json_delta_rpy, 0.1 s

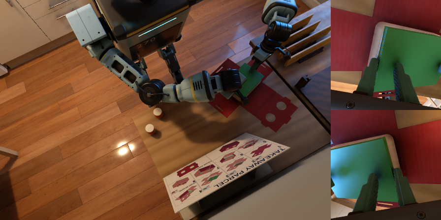R 457 204 71, -16 35 -92, 23 -90 -38, 26. L 414 337 76, 5 -34 -94, 29 -89 34, 26. Base. Camera 804 -209 1038, -39 9 -91, 46 88 -11

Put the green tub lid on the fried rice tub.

{"right": {"position": {"x": -2.0, "y": 0.8, "z": 0.8}, "grip": 0.22}, "left": {"position": {"x": -2.4, "y": 0.7, "z": -0.8}, "grip": 0.22}}
